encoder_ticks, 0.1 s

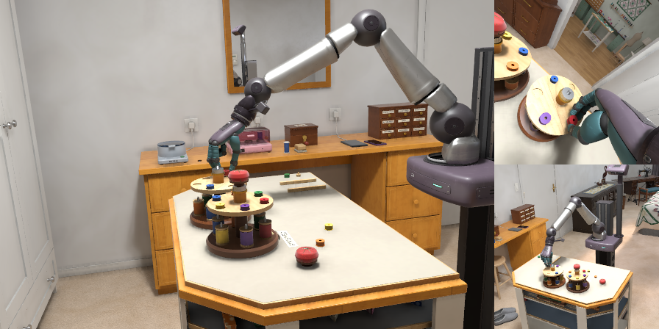R joints 30 40 20 79 7 30 -33, 677 -123 141, 0 1 -100, 99 16 0, 14, tips 16 32 124, 24 62 126, 6 61 126, -10 41 61, -22 40 55. Torso joints 663. Base. Camera 852 1077 432, -19 -96 -23, -98 20 -5
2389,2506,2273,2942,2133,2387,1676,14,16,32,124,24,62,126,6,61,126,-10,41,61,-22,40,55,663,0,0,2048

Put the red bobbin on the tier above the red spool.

2388,2507,2273,2942,2133,2386,1676,0,17,37,123,23,59,125,6,59,125,-11,41,61,-21,40,55,663,0,0,2048
